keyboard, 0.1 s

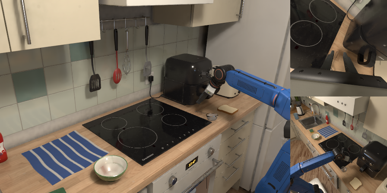R 354 612 1411, -29 80 52, 49 -34 80, 38. Camera 717, 1 39 92, 100 -1 0

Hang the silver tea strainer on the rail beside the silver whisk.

> d8 f7 s3 k4 e5 j2
